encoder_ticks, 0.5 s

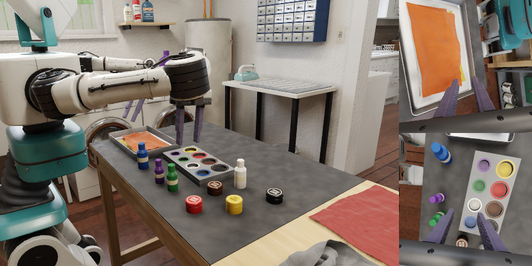R joints 102 52 -95 106 -75 95 -32, 415 -231 128, -11 3 -99, 99 -5 -11, 55. L joints 94 39 -98 74 -60 109 -52, 420 236 108, -55 -11 -83, -83 4 55, 32. Torso joints 321. Base. Camera -97 -976 448, 57 76 -31, 79 -61 -3
3210,2637,973,3259,1192,3126,1681,55,3123,2486,930,2884,1370,3288,1455,32,321,0,0,2048

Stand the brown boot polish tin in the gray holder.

3211,2825,957,3326,1098,3112,1557,58,3122,2486,929,2885,1369,3287,1454,32,322,0,0,2048
